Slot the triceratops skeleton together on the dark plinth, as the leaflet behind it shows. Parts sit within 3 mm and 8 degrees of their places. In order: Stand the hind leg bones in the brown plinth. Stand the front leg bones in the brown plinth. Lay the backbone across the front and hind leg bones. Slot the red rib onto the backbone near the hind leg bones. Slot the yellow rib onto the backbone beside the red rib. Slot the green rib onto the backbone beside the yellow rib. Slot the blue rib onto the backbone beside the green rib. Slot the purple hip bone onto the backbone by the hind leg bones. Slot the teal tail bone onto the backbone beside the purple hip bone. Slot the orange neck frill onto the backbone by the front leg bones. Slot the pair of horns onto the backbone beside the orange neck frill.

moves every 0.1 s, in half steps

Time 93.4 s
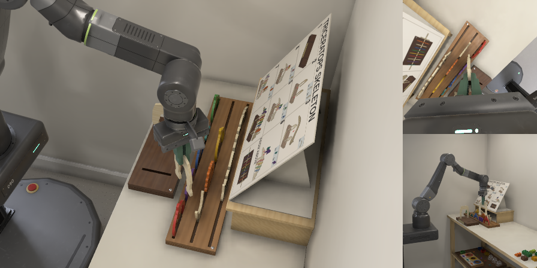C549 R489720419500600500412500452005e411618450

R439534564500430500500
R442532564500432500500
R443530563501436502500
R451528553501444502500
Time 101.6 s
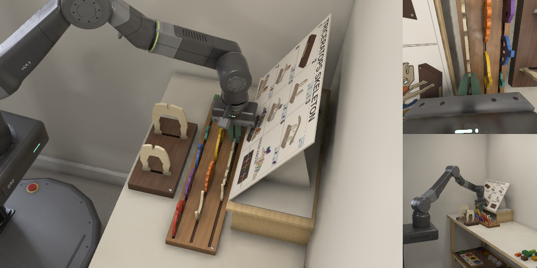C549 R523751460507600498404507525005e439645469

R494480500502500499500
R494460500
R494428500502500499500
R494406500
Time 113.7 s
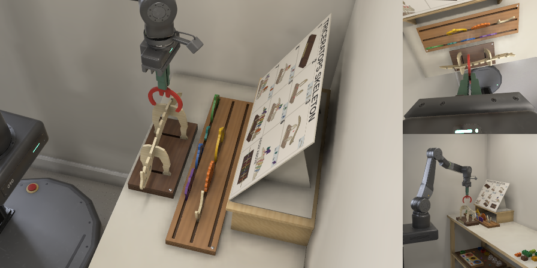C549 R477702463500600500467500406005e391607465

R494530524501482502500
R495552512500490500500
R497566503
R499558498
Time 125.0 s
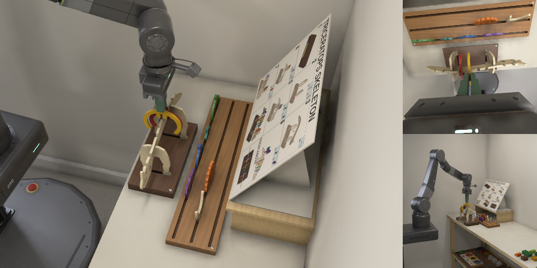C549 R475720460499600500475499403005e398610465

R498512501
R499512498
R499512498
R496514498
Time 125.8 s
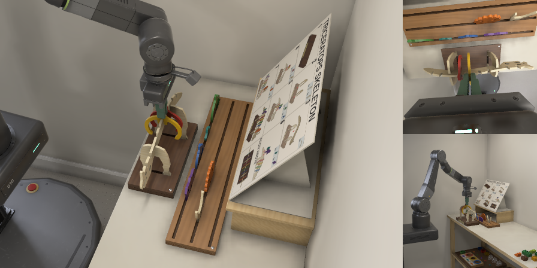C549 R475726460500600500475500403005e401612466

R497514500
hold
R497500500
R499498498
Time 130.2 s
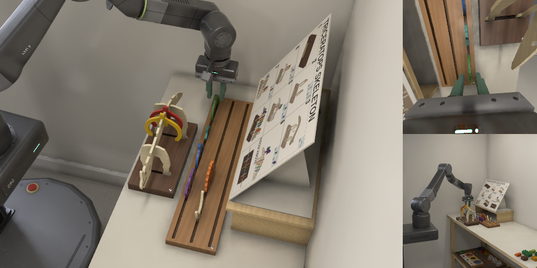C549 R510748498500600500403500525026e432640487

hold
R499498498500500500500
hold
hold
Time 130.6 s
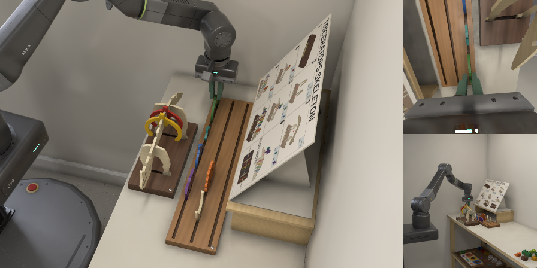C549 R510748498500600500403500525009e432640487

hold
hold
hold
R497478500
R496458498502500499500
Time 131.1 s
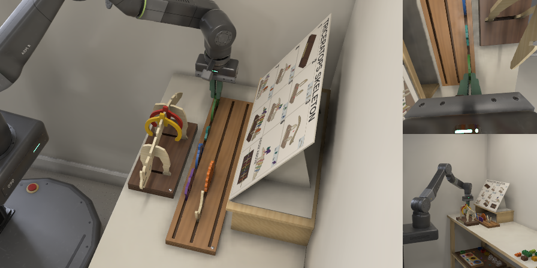C549 R510745498500600500403500525005e431640487

R489440491502492499500
R481436482500482500500
R471434467500468500500
R462434454500454500500
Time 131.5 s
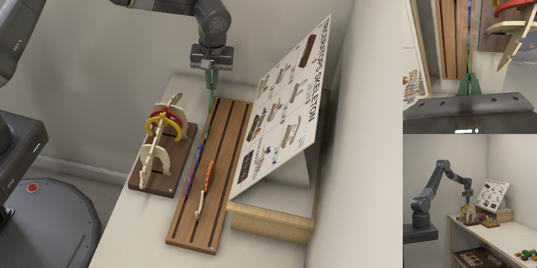C549 R506732493501600500400501507005e425632483

R450430440500442500500
R442426431498432501500
R438426429498428501500
R440426428500428500500
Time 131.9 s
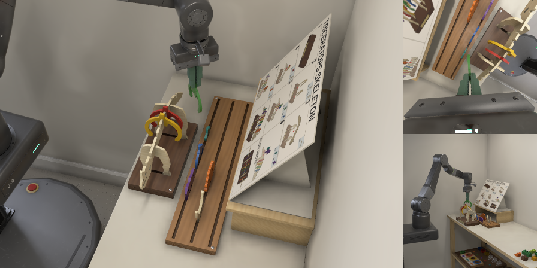C549 R494717479501600500409501459005e412619475

R440426428500428500500
R440426428498428501500
R441428429498430501500
R444430433498432501500
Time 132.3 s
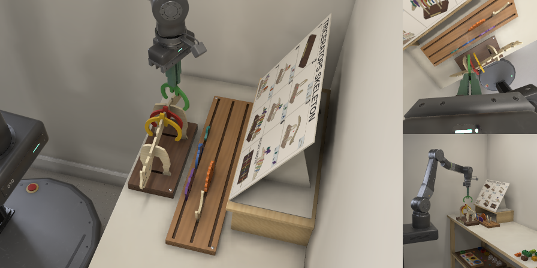C549 R481702464501600500441501419005e397610467

R451442444500442500500
R460460455500454500500
R470486465498464501500
R479508473498474501500
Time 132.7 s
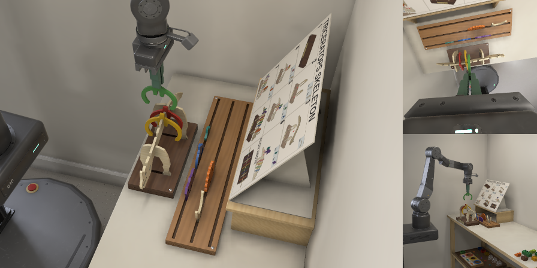C549 R474695455500600500470500404005e387606463

R487540485500484500500
R495566494
R499584498
R499588498
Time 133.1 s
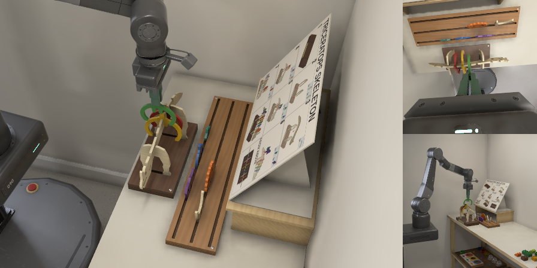C549 R473710454500600500475500403005e391607462

R499570498499500498500
R497544500
R497520500
R497506500
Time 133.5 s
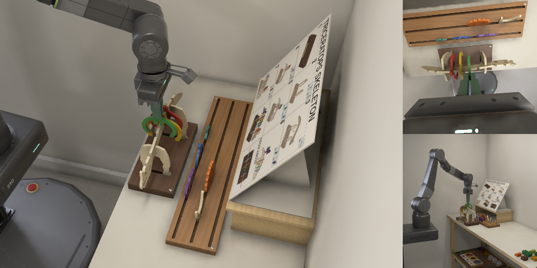C549 R473719453500600500475500403005e396609463

hold
hold
R498502501
R498508501501500502500
R498514501
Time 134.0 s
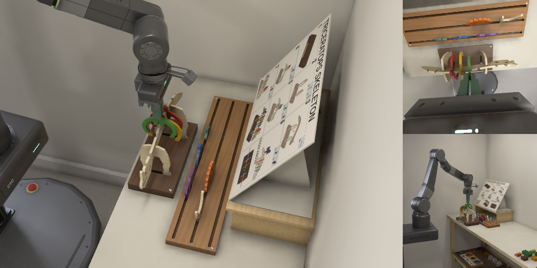C549 R473720454500600500475500403005e396609463

R500514500
R499514498
R497512500
R497512500
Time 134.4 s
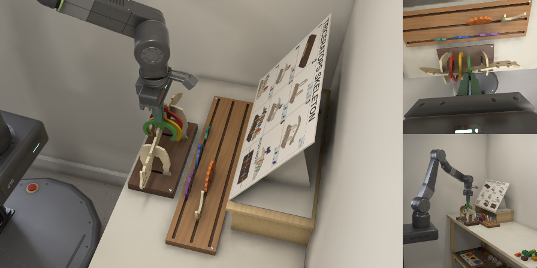C549 R473723454500600500475500403005e398610463

R497514500
R499516498
R499518498
R499520498
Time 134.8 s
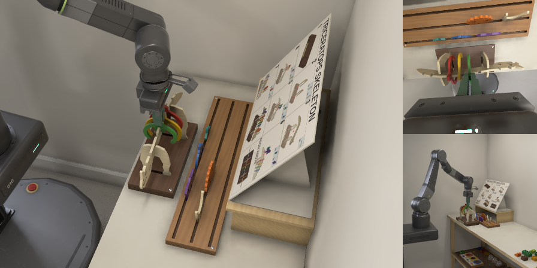C549 R473726454500600501475500403005e400611463

R497522500
R497514500
hold
R497502500
R497498500
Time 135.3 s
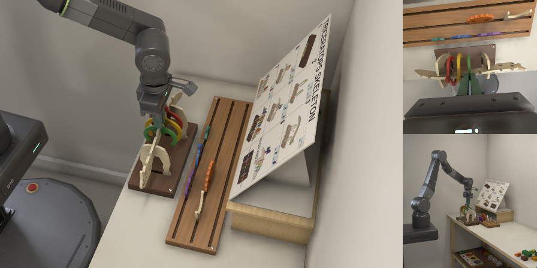C549 R473728454500600500475500403005e401612463

hold
hold
R499498498500500500511
hold
hold
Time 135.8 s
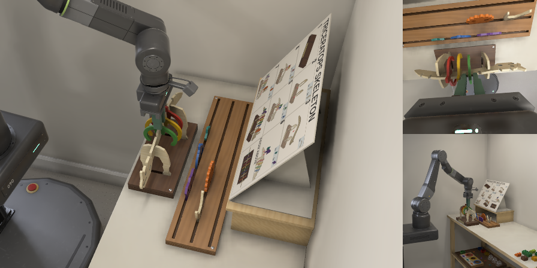C549 R473728453500600500475500403016e401612463

R497498500
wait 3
R497478500500502500500
R500458500500504500510
R504450502499512498500
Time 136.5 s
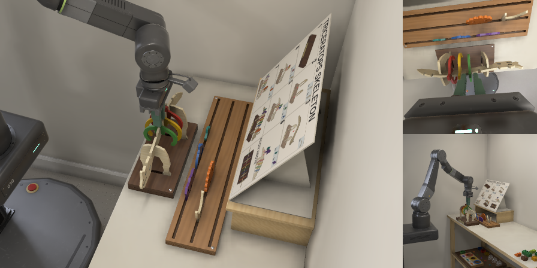C549 R473724454500600500474500404016e399611463

R508458501500520500500
R513472499500528500500
R517490498500534500500
R523504499500540500490
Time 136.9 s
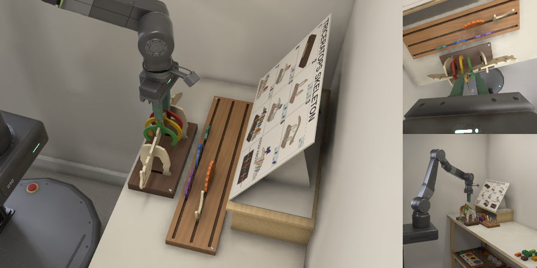C549 R475718454500600500459500409026e398610463

R527516500500548500500
R533526501500558500500
R535534501500566500510
R537536500499570498500
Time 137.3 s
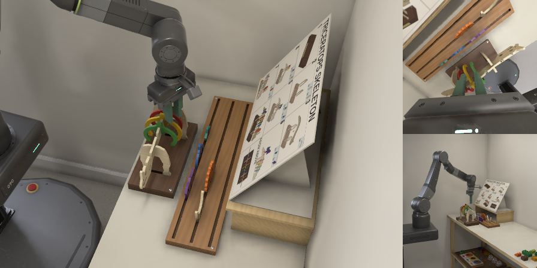C549 R483723454499600500423500436016e406614463

R537538500500570497510
R537538500500570497500
R538538498500570500500
R535536501500566500500
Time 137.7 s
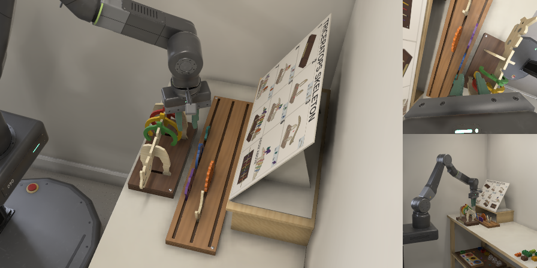C549 R492731453500600500401500483026e416621464

R531536499500560500500
R524538500499550498500
R518542500499538498500
R511540501502522499500
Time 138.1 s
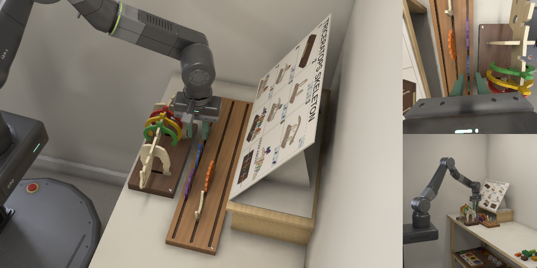C549 R497739454500600499402500517026e423627465

R504536499502510499500
R500520497
R499506498500502500500
hold
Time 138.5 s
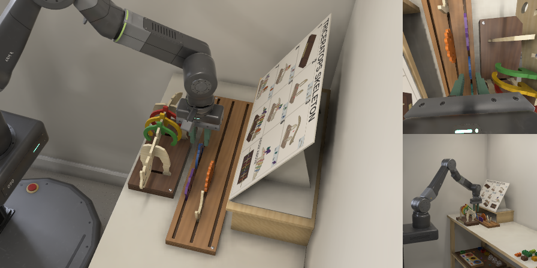C549 R499745453500600500403500525026e426629464

R497498500
R497500500
R497512500
R496526498500498497500
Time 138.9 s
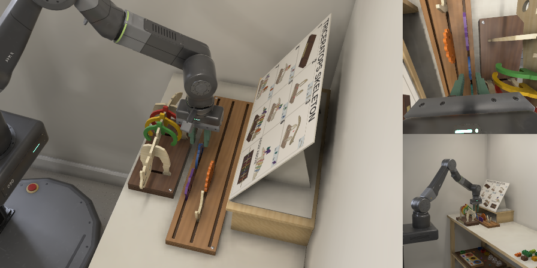C549 R498746454500600500403500525026e427630465

R496526498
R497514500
R498506501
hold
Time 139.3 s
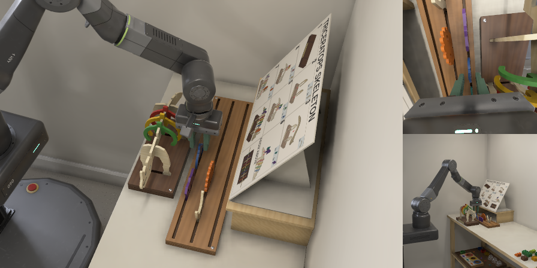C549 R498750454501600500403501525026e428631465

hold
R499498498500500500474
hold
hold
R497498500
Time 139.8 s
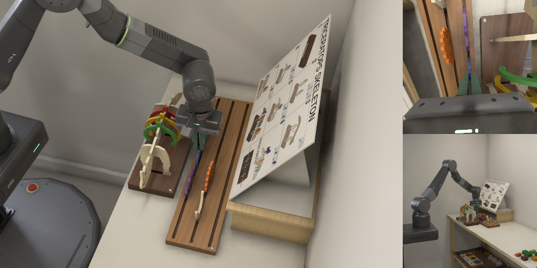C549 R498750454501600500403501525005e428631465

hold
hold
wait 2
R499480498500502500500
R499458498
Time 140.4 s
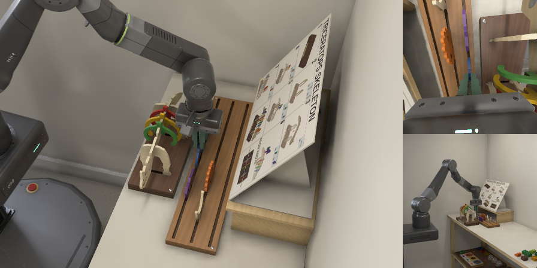C549 R498749454501600500403501525005e427631465

R499430498
R499412498
R496408498500496503500
R490416498500488503500
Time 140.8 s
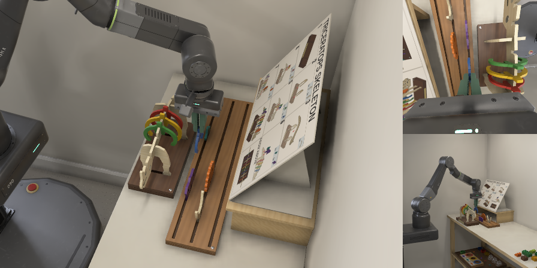C549 R498730453500600500403500523005e420624464

R485430498500476500500
R476444494500466500500
R469456492500454500500
R465462491500444500500
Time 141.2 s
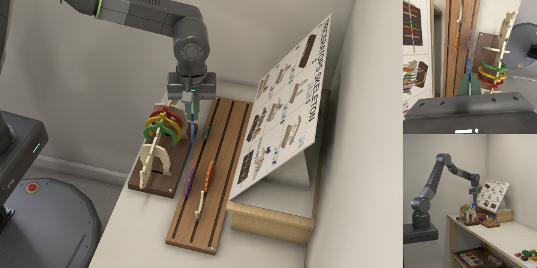C549 R493719452500600500400500495005e412618463

R460462490500436500500
R455460489501432502500
R455458489501430502500
R457458490500430500500
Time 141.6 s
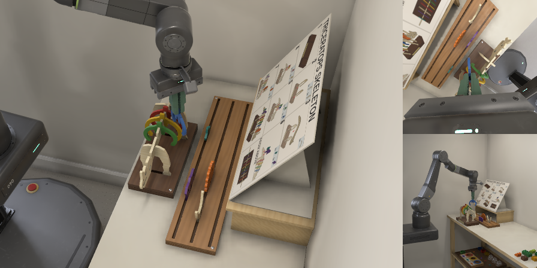C549 R484711450500600500415500447005e403613462

R455460491500430500500
R455460491498430501500
R460464490498436501500
R465470491500444500500
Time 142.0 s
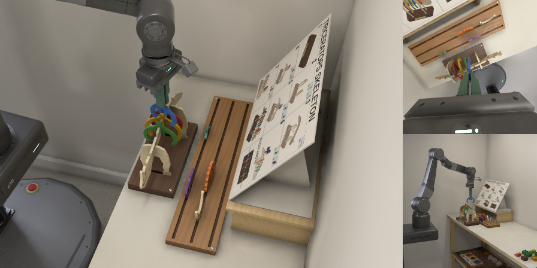C549 R476703448500600500450500414005e393608461

R469484492500454500500
R476498494500462500500
R483520496500474500500
R487544498501484502500
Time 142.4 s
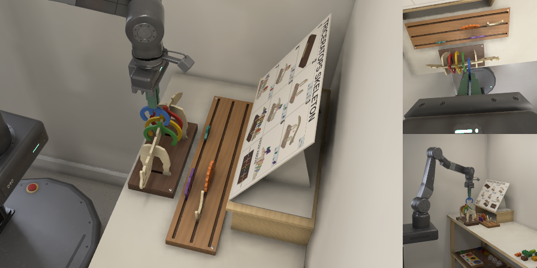C549 R472704447500600500471500404005e388606460

R494564500500492500500
R499574498
R499562498
R497542500500500500500
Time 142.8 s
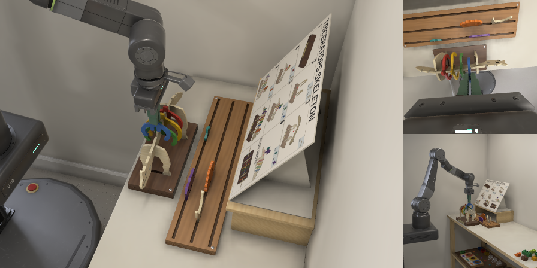C549 R471718447500600500475500403005e395609461

R497518500
hold
R497498500
hold
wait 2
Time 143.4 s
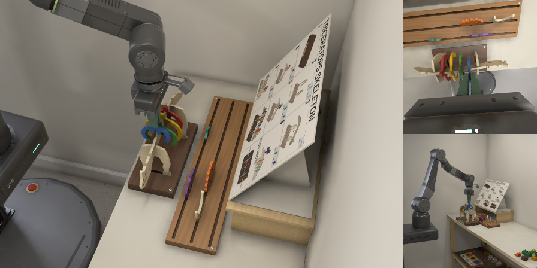C549 R471720447500600500475500403005e396609461

R500504500
R500512500
R500516500501500502500
R500514500
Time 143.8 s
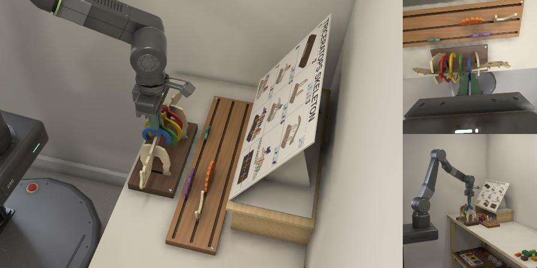C549 R471723447499600500475500403005e398610461

R499514498
R497512500
R497512500
R497514500
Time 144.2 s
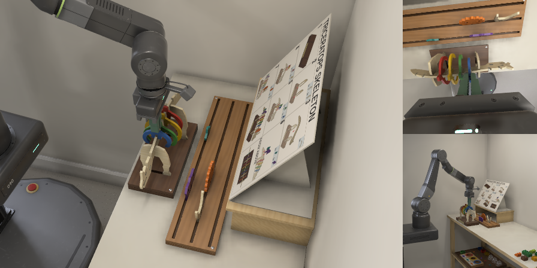C549 R471725447499600500475500403005e399611461

R499518498
R499520498
R499522498
R499522498
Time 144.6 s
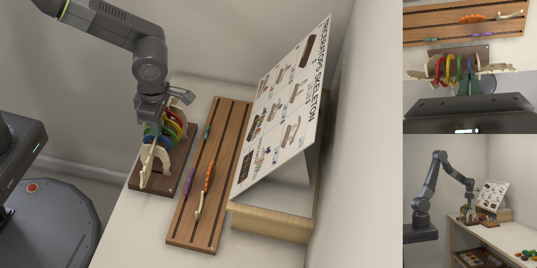C549 R471729447499600500475500403005e401612461

R499514498
hold
R499502498
R499500498
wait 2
R499498498499500498511
hold
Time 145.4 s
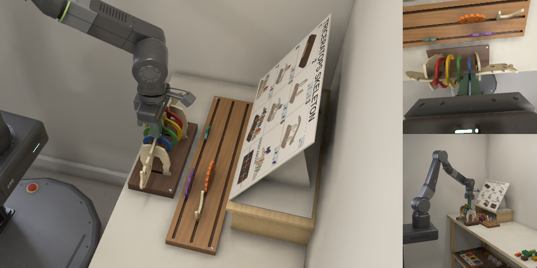C549 R471730447499600500475500403005e402612461

hold
hold
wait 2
R497480500501502502500
R497464500501506502500
